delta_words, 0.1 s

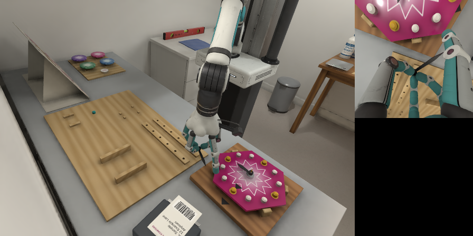R 112 491 494, 0 100 0, -99 0 -15, 8, tips 0 -11 133, 91 -30 144, 8 10 133, -7 10 133, -91 -29 144. Base. Camera 1378, 5 60 80, 100 -8 0

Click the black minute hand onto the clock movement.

R right 45 up 5 near 20 cw 17 close 8t500515486i498501501m490488487r508488489l501500501 B500500500
